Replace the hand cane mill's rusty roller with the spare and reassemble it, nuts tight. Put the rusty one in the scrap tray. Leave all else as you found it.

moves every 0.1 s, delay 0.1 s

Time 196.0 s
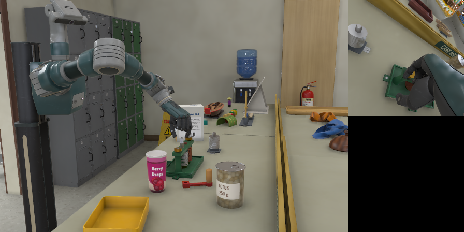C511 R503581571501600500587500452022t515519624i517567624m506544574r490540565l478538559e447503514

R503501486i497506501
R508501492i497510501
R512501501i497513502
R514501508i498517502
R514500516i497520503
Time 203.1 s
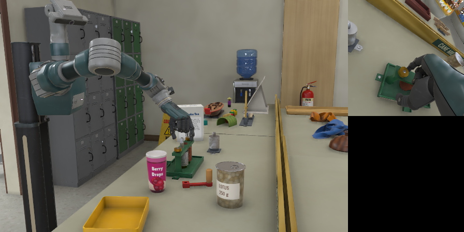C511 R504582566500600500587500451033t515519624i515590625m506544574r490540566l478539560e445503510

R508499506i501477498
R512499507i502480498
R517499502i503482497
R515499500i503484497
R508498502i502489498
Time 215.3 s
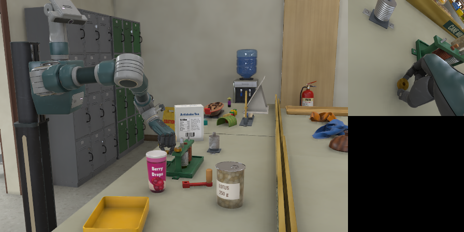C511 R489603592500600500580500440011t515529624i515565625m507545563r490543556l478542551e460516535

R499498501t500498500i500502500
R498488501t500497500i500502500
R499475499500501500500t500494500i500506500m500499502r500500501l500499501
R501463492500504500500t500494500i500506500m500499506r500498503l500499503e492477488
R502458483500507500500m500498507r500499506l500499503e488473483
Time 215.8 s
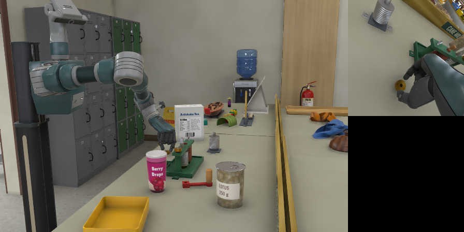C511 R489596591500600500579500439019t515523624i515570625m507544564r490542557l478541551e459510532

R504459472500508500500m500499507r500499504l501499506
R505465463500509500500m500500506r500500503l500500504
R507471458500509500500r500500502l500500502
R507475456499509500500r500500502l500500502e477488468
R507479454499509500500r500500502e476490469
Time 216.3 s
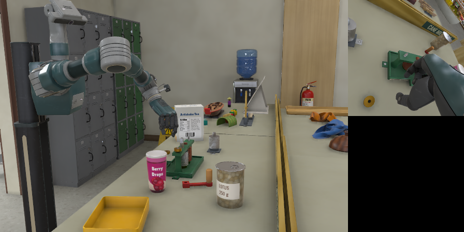C511 R492579575500600501570500428023t515520624i515574625m507543573r490540562l478540557e450502520

R507482452499508500500t500499500r500500502e475494469
R507485451500508500500r500500502l501500501e475498471
R507487451500509500500r500500502e475500473
R507491450499509500500e477503476
R508497451499508500500l500499501e480506479
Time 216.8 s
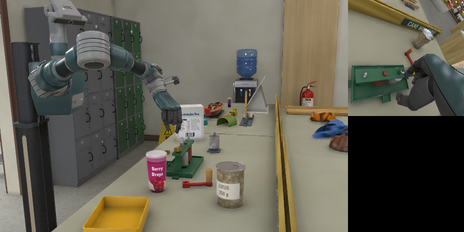C511 R496570549500600501557500418024t515520624i515574625m507543574r490540565l479540559e437499504

R507511457499508500500e486510484
R505523466499508500500
R502527481500506500500
R500523493
R499513500499501499500
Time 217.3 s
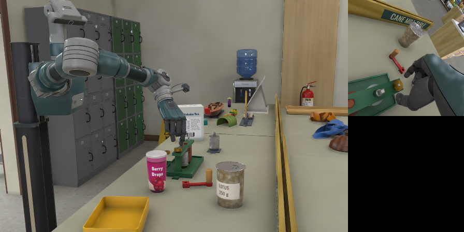C511 R500577528500600500545500411024t515520624i515574625m507543574r490540566l478539560e431504496

hold
hold
hold
R500503501500499500500t500505500i500495500
R500506502500498500500t500510500i500489500
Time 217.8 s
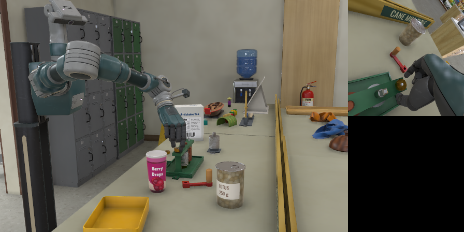C511 R500580528500600500545499411024t515520624i515574625m507543574r490540566l478539560e431506496

R500505502t500511500i500489500
Rt500510500i501488500
Rt500504501i500498500
R499500501t502513496i503483494m499500499r500500499l500500499
Rt503529488i506468485m500500497r500500497l501500497
R499500501500499500500t505540479i509458476
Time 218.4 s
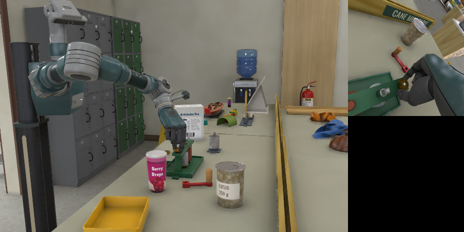C511 R500582528500600500546499411011t515529625i515566626m507544574r490540566l478539559e432506496

R499500501500493500500i508460478m500500497r500500497
R499499501500486500500t505541479i508458476m500500497r500500497l501501497
R499499501500478500500i509458477m500500497e484501488
R500500501500473500500t505540480m500500497r500500497
R499500501500470500500m500500497r500501497l500500498
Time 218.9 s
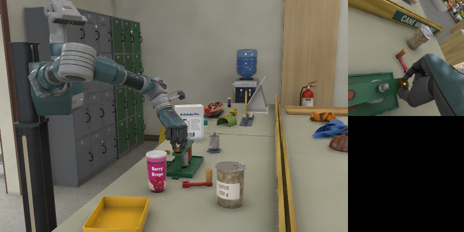C511 R500582528500600500562500422009t515530624i516564625m507544569r490540561l479540555e428507493

R499500501500472500500e475513482
R499500501500482500500m500500497r500501497l500500498
hold
hold
Rm500501498r499501499l500501499
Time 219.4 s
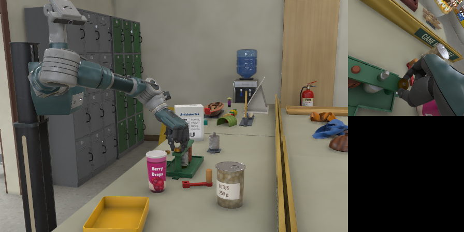C511 R500582528500600500587499451009t515530624i515564625m507544565r490541557l479540552e419510487

Rt504531487i507466485m500501499r500501499
R500500502t501511497i502488497r500501500
Rt500499500i500501500m500499501r500499500l500499501
R500500502t500499500i500501500
Rt500499500i500502500
Rt500498500i500502500
Rt500494500i500505500m500500502r500500502l501500501
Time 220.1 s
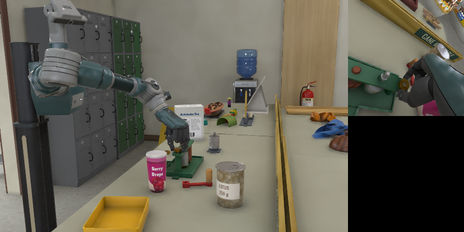C511 R500582528500600500587500451013t514527624i515567626m507544564r490541557l478540552e419510487

Rt501490500i500509500m500500506r500500504l501500502
R498499503t501493500i500506500r500499504l501499505
R492499512m499500506r500500506
R487499521m499500505r500500504
R485499519r500501503l500500502
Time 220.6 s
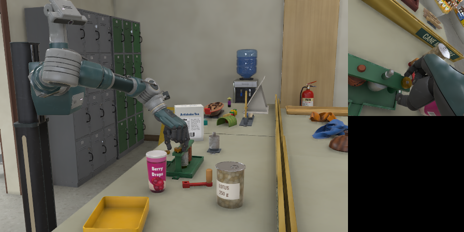C511 R498582533501600500587499451028t515519624i514579626m506543572r490540563l479539557e420510488

R485499512i501494499r500500502l500500502
R484500500t500501500i500492499r500500502
R485500491i500493499
R488500483
R495500481i498502500
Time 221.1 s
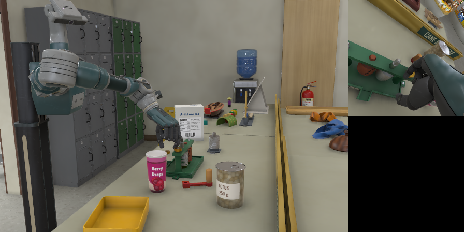C511 R491582534501600500587499452022t515519624i517568625m506543574r490540566l479539559e417511486

R504501485i498506501
R510501491i498508501
R514500501i498511501
R516500510i498514502m500500501
R513501518i499512501
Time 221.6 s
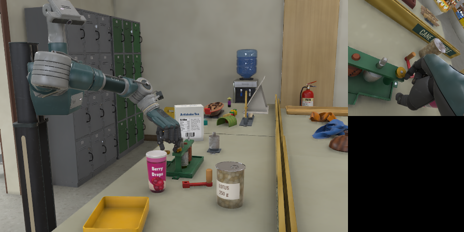C511 R494581528501600500586499450023t515520624i514573625m506543574r490540566l479539559e414512484

R505500521e514495508
R495500516i501497500e506495504
R488499509i502495500
R485499499i501493500
R485499491i500491500
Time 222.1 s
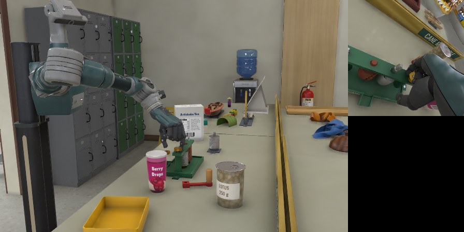C511 R495582536501600500587499451028t515520624i516582625m506543574r490540566l479539559e421510488

R489500483i499493500
R494501479i498498500
R503501483i497505501
R511501490i497508501
R515500501i498510501
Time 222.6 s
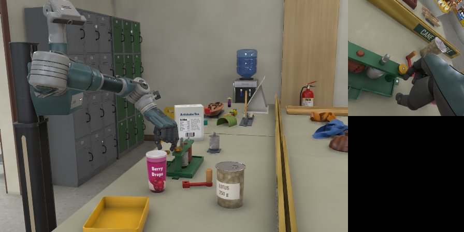C511 R491581528501600500587499451020t515520624i515567625m506543574r490540566l479539559e413512484

R516499508i499510501
R518498507i500507500
R517499500i501499500
R509499496i501497500
R502499497i501497500
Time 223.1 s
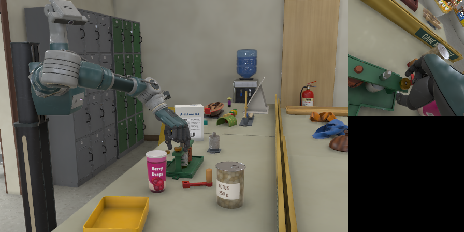C511 R500582529500600500587500451026t515520624i514578626m506543574r490540566l479539559e419511487

Ri501496500
hold
hold
hold
R493499513e503497502
R486499523e506496504
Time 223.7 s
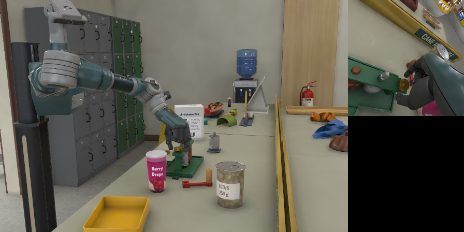C511 R500581529500600500587500450024t515520624i515575626m506543574r490540566l479539559e419511487

R485499521e504496503
R485500511
R485500500i500493499
R485500491i499494499
R488500483i498497499
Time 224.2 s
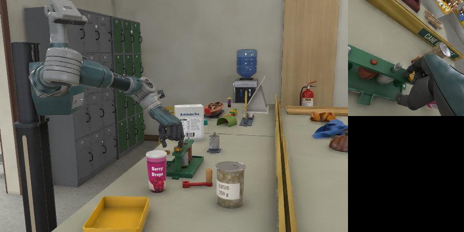C511 R494581536501600500587499452025t515520624i517575626m506543574r490540566l479539559e419510487

R494500480
R504501484i497507501
R511501491i498509501
R514501502i498510501
R515500509i499509501
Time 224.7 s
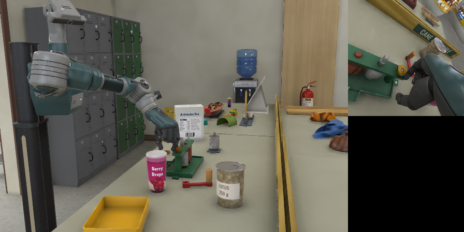C511 R492581528500600500587500450021t515520624i515568624m506543574r490540566l479539559e413512484

R517499506i500504501
R515499498i501497500
R509499495i501496500
R502499497i501496500
hold
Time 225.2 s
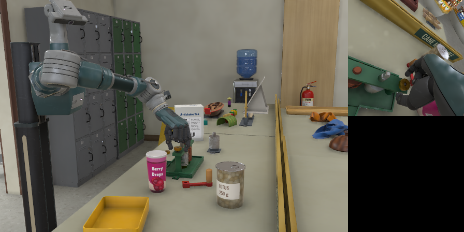C511 R500581528500600500587500451026t515520624i514577625m506543574r490540566l479539559e419511486

hold
R499499501500492500500t500502500i500497500e493497497
R499499501500486500500t500507500i500491500
R499499500500489500500t500511500i501487500
Rt500511500i501487500
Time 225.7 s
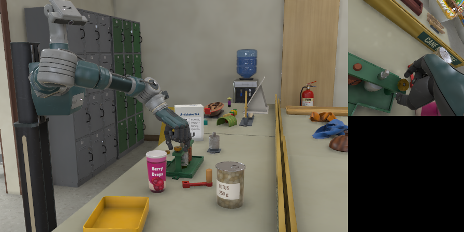C511 R500581528500600500592500460022t515521624i515573626m506543574r490540566l479539559e416511485

Rt500510500i500493499
Rt500502499i500495498
R499498502t501510497i501488496m500500497r500500498l500501498
R499496501t502517494i503480493r500500497l501500497
Rt502519494i503480493l501501497
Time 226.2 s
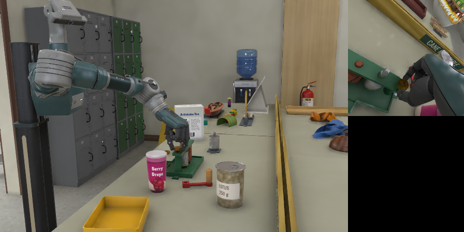C511 R500581528500600500593500463012t515527625i515565626m506543574r490540566l479539559e415511485

Rt502520494i504479493m500500497r500500497l501501497
Rm500500497r500500497
Rt501516495i503482494m500500497l500500498
R499497502m500500497r500500497l500500498
R499488502500501500500t502517495m500500497l500500498
